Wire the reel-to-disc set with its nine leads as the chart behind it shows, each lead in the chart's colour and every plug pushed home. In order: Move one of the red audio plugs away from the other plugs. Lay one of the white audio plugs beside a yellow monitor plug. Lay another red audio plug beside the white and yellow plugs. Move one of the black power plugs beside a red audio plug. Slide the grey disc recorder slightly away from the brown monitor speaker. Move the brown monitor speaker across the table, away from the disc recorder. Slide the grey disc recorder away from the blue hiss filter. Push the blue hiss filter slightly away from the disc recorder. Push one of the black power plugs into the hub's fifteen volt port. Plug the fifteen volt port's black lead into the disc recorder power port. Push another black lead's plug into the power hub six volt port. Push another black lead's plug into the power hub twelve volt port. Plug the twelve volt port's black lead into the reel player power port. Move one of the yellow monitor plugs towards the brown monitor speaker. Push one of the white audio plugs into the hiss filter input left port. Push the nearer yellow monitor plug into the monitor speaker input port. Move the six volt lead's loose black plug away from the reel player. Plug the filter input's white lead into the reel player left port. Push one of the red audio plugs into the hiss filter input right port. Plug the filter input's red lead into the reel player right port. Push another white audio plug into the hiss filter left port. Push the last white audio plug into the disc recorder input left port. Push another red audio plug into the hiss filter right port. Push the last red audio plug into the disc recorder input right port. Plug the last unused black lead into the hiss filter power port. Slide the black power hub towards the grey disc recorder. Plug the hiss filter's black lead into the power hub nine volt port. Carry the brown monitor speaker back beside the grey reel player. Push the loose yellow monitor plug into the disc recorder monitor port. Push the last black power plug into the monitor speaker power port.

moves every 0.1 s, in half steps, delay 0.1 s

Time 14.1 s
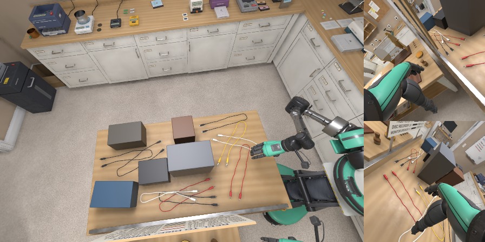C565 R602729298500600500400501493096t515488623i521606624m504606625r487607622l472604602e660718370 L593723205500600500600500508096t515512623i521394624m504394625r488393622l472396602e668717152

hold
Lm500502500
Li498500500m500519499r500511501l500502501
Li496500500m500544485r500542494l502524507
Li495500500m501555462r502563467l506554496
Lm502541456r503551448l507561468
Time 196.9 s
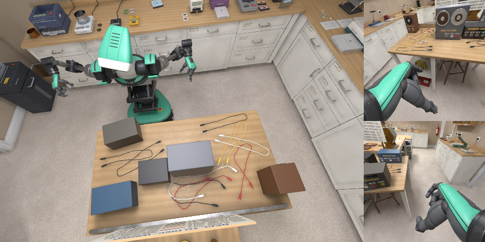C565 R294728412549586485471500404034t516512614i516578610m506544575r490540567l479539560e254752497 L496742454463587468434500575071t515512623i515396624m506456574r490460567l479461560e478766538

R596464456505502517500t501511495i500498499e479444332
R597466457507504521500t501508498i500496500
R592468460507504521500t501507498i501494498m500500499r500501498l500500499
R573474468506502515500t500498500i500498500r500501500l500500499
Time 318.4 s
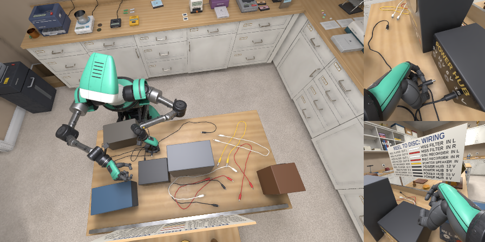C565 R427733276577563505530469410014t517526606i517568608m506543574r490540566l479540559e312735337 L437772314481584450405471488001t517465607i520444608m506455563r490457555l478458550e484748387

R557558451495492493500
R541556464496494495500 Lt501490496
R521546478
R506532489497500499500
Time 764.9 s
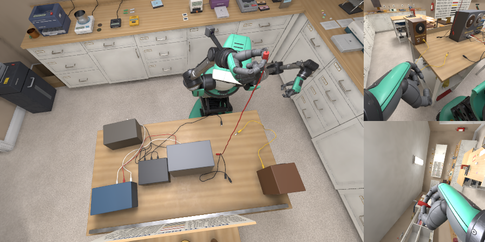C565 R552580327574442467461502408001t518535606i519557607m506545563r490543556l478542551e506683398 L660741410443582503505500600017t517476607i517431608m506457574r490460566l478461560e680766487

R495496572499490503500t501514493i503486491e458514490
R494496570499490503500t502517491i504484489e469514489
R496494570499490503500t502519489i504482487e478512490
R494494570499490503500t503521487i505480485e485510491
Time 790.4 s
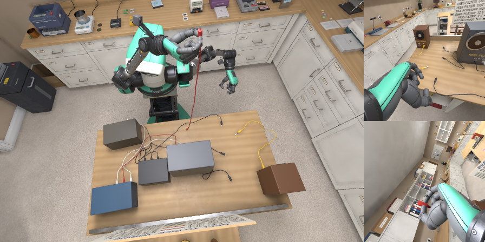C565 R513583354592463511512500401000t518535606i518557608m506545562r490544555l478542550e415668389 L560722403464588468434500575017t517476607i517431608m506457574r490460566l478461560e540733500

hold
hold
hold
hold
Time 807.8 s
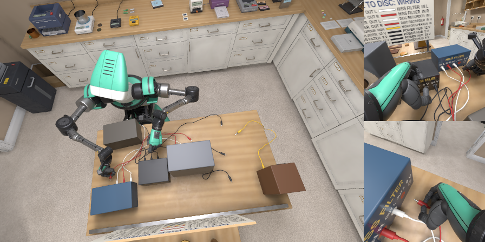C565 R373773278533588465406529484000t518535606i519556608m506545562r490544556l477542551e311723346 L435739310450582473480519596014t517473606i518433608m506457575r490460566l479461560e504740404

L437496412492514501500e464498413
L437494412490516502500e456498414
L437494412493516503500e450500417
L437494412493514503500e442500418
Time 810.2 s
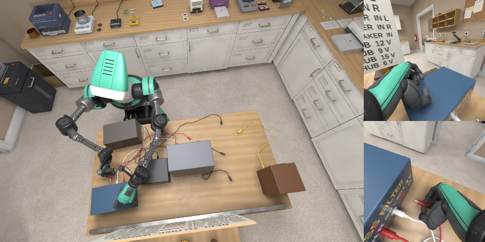C565 R373772278533588465406529484000t518535606i519557608m506545562r490544556l477542551e311723346 L402744244437576482514534593014t517473606i518433608m506457575r490460566l479461560e451739355

L501514502
L501514502
L500512500
L500512500
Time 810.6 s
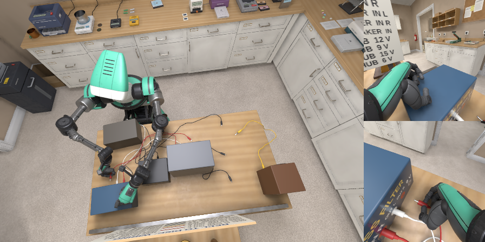C565 R373773278533588465406529484000t517535606i519557608m506545562r490544556l477542551e311723346 L402747244438576482514534593014t517473606i518433608m506457575r490460566l479461560e453741355

L498516501
L497520499
Lt498503501
hold
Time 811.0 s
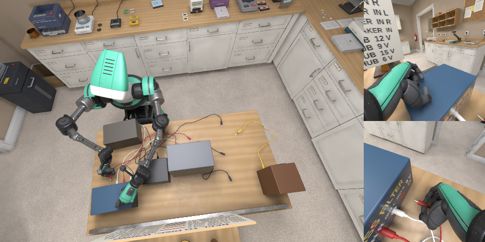C565 R373772278533588465406529483000t517535606i519557608m506545562r490544556l477542551e311723346 L403747245437576482514534593011t519471605i518433608m506457575r490460566l479461560e453741355

Lt497505502
Lt496505502
L495518498t496506502
Lt495506502
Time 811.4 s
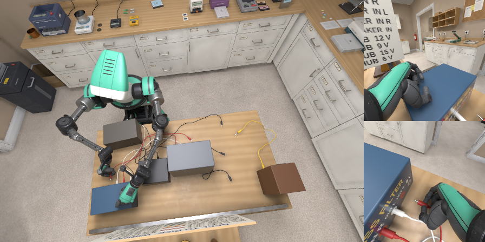C565 R373772278533588465406529484000t517535606i519557608m506545562r490544556l477542551e311723346 L403747245437576482514533593011t519471606i518433608m506457575r490460566l479461560e453741355

Lt495507502
R500500496 L496520495t495508502
R500500491504498500500 L496524495t495509502
R499500483512496501500
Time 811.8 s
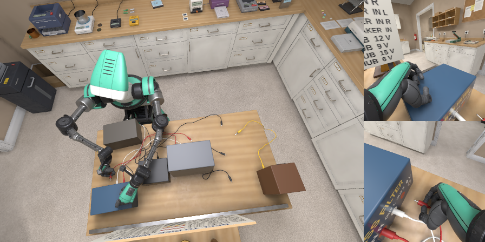C565 R373772278533588465406529484000t517535606i519557608m506545562r490544556l477542551e311723346 L403747245437576482514533593011t518471606i518433608m506457575r490460566l479461560e453741355

R499498472519496503500 Lt495509502
R500500470523496503500 Lt495510502
R502500475519496503500 Lt494511501
R501500482512496501500
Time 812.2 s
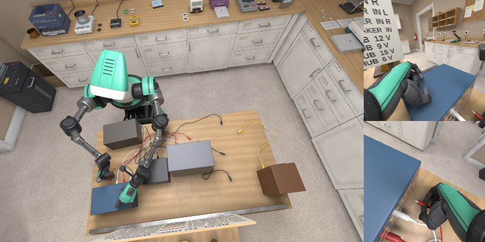C565 R373772274532592478406529485000t517535606i519557608m506545562r490544556l477542551e318724344 L403747245437576482514533593011t518471606i518433608m506457575r490460566l479461560e453741355

hold
Lt494511501
hold
Lt494512501
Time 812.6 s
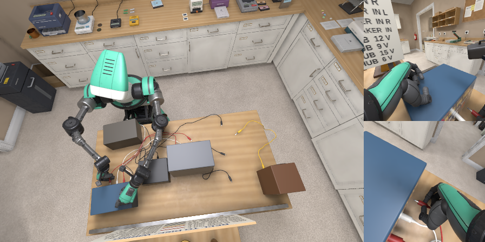C565 R373772272532593482406529484000t517535606i519557608m506545562r490544556l477542551e321725344 L402747245438576482514533593012t518472605i518433608m506457575r490460566l479461560e452741355

Lt495511501
Lt496510500
hold
Lt497510501
Lt498510501
hold
R500502496 Lt499511501
hold
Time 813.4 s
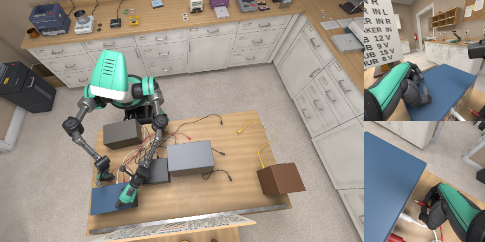C565 R373772272532593481406529484000t517535606i519557608m506545562r490544556l477542551e321725344 L403747245438576482514533593011t518471604i518433608m506457575r490460566l479461560e452741355

Lt499511501
R500500500501500502500 Lt499511501
L496524500t499511501
Lt500511501
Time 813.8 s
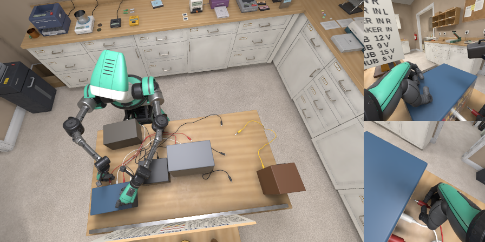C565 R373772272531593482406529484000t517535606i519557608m506545562r490544556l477542551e322725344 L403747245438576482514533593012t520471604i518433608m506457575r490460566l479461560e452741355

hold
hold
L491522500
L491524500t499511502
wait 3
Lt499512502
hold
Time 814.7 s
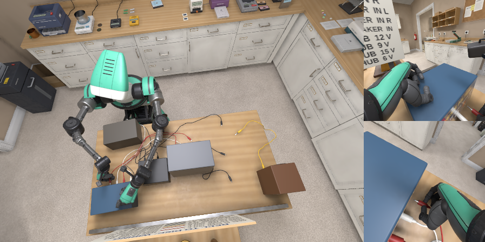C565 R373772272531593482405529484000t517535606i519557608m506545562r490544556l477542551e322725344 L403748245437576483514533593011t522471604i518433608m506457575r490460566l479461560e453741355

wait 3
R500500496
R500500491502498499500
R501500488
R500500489
R500500491
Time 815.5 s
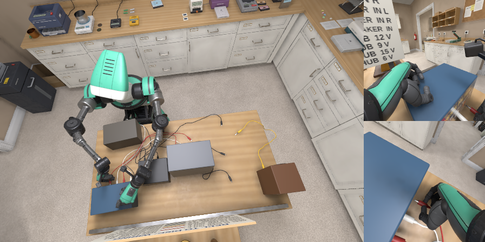C565 R374772271532593483406529484000t517535606i519557608m506545562r490544556l477542551e323726344 L403748245437576483514533593011t522471604i518433608m506457575r490460566l479461560e453741355

R500500491
R502500490
R501500488
R500500489
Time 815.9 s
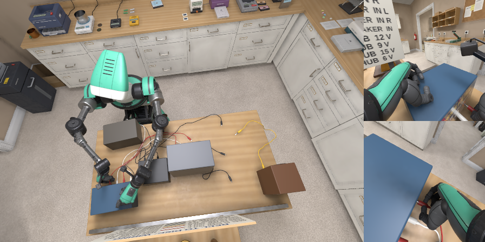C565 R374772269532593483406529484000t517535606i519557608m506545562r490544556l477542551e326726343 L403748245437576483514533593011t522471604i518433608m506457575r490460566l479461560e453741355

Rt502513493i503486491
R499502494t503516491i504484489
Rt503518489i504482487
R499502498t504521486i505480484
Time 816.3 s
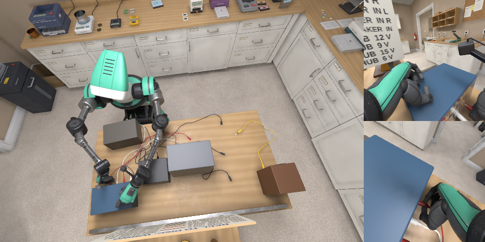C565 R374772268532593483406529484000t516536606i518557608m506545562r490544556l477542551e326726344 L403748245437576483514533593012t522471604i518433608m506457575r490460566l479461560e453741355

Rt504522485i505479483
Rt504522486
hold
hold
hold
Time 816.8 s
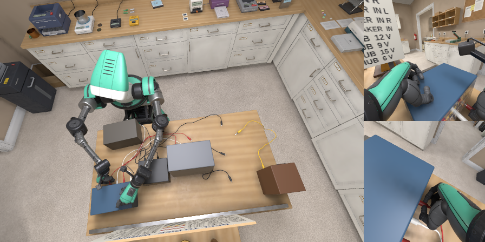C565 R374772268532593483406529484000t517536606i519557608m506545562r490544556l477542551e326726343 L403748245437576483514533593012t522472604i518433608m506457575r490460566l479461560e453741355

Rt504524484i505477482 L490524498
Ri505477481 Lt498511501
hold
Ri505477482
Rt504523485i505478483
Rt504524483i505477481
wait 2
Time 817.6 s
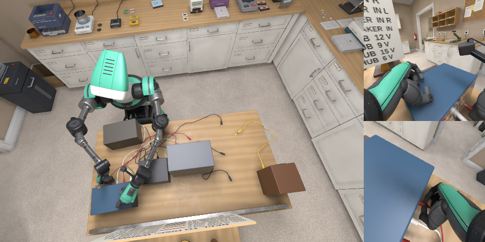C565 R374772268532593483406529484000t517536606i519556608m506545562r490544556l477542551e326726343 L403748245437576483514533593012t522472604i518433608m506457575r490460566l479461560e452741355

hold
hold
Lt497511501
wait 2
R496500495502500499500
R497502493503502501500
R500502489502504499500
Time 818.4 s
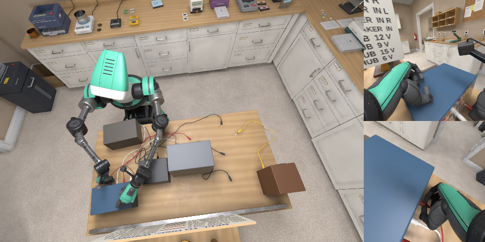C565 R374772268532593483406529484000t517536606i519557608m506545562r490544556l477542551e326726343 L403748245437576483514533593012t521472604i518433608m506457575r490460566l479461560e452741355

R501504487502504499500
R500502485500506500500 L492526497
R501504482500506500500 L492526497
R502504479500506500500
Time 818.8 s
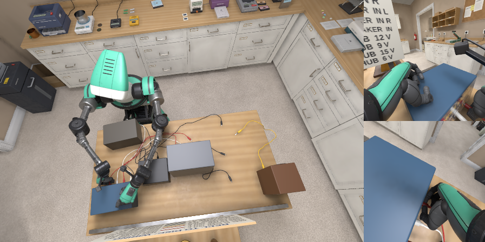C565 R374772267531594483405529487000t515536606i519557608m506545562r490544556l477542551e330727344 L403748245437576482514533593012t521471604i518433608m506457575r490460566l479461560e452741355

R501504478500506500500
R500506480 Lt499511501
R499504483
L493528494
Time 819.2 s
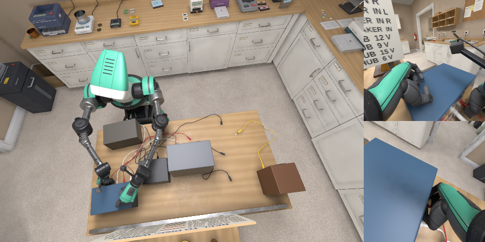C565 R375772265530594482405529490000t514536606i518557608m506545562r490544556l477542551e334728344 L403748245437576482514533593011t521471604i518433608m506457575r490460566l479461560e452742355

L493528494
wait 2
L493530494
Lt499511502
hold
R497504488t505515491i503485490 L492526492t498514502i499498500
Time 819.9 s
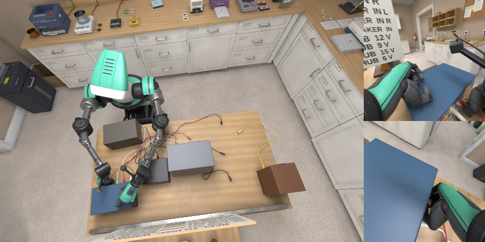C565 R375772265530594482405529490000t513537605i518557609m506545562r490544556l477542551e334728344 L403748245437576482514534593011t522471604i518433608m506457575r490460566l479461560e453742355

R496504495500494500500t501503499i501497499 L492516492
R495504502500490500500t500499500i500501500 L492504497
Rt500499500 L495488504497498499500i500499500
R497502503502498499500t499498500i499502500 L503474523497496499500
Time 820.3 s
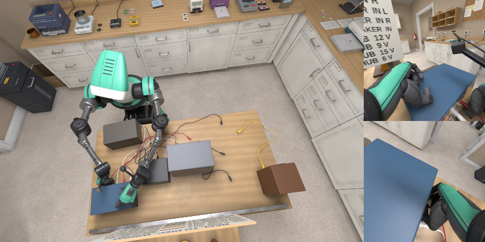C565 R374772265531593482405529486002t514535606i519558609m506545562r490544556l477542551e330727343 L402747245438576483515533593020t521479606i517431608m506457575r490460566l479461560e454741355

R497496508i499503500 L513472549500492500500
R498488516t501493500i499509500m500499503r500498502l500499501 L518484577504488498500t498495500
R500474526500498500500t503490500i499509499m500499506r500499503l501497503 L523496597505486498500t498493500e613498559
R507462532498496501500t503493500m500500507r500498507l501497504 L526502609505484498500t498493500e606490567
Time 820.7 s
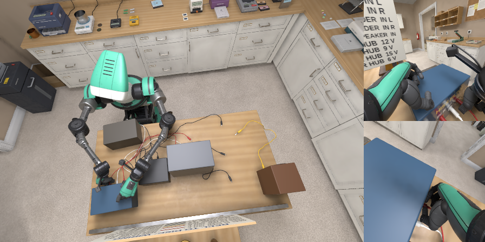C565 R374771267531593483405529486007t513532606i518562609m506545563r490543556l477542551e328726343 L405743254439577480510532594024t519483606i517430608m506457575r490460566l479461560e467742361

R523450533496490502500t503498500i500502499m500500506r500500504l501499504 L531504611507484497500e592490571
R540442532493482505500m500500506r500499502l501500503 L538504608507486497500e580494572
R558434527492476506500t501501500r500500502 L550504598508486499500e569494572
R567432523489474505500l500500502 L561504594510484498500
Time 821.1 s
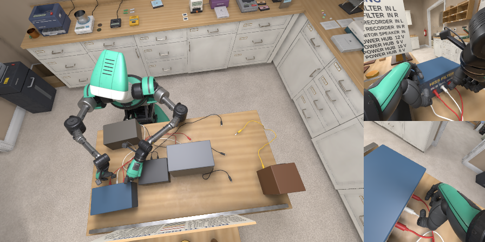C565 R378761273531593483406527478016t517525606i517568607m506544571r490542562l478540556e326721345 L411743276443579475499529596017t517476607i517430608m506457575r490460566l479461560e487740376

R574436520487474506500m500500501 L566504591510484498500
R570446515487476506500r500500502l500500502 L566504591507486497500
R556464508489482505500 L567504588507486497500
R538480503492488501500 L567504588510486498500
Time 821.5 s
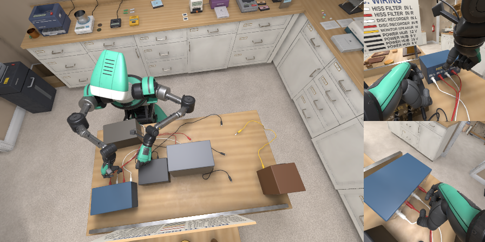C565 R393748277530593480411521460015t517526606i517568607m506544574r490541564l478540558e335715348 L424744295447580472488525596017t517476606i517430608m506457575r490460566l479461560e500740393

R518492501496494500500r500499501l500500501 L567504588510484498500
R504496500 L567504588508484499500
Re498492505 L567502588508484499500
L568502590508486499500
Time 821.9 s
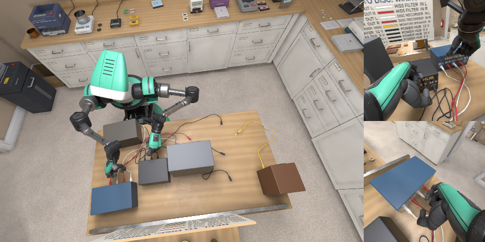C565 R398745278531593479413518454015t517526606i517568607m506544574r490541566l478539559e338714349 L438745314451582470476520595017t517476606i517430608m506457575r490460566l479461560e507741414

L568502590508486499500
L567502588510484498500
L567500588508484499500e479512612
L567500588508486499500e471522609
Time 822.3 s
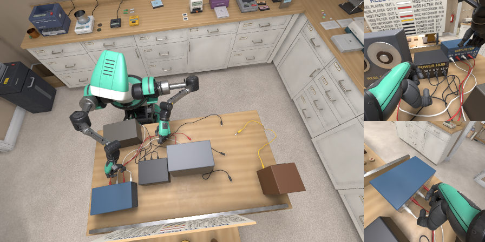C565 R398745278531593479413518454015t517526606i517568607m506544574r490540566l478539559e338713350 L453746335455584469464515592017t517476606i517430608m506457575r490460566l479461560e506743445

L568502590509486500500
L568502590509484500500
L569500588509484500500
L569500588509486500500e445536579
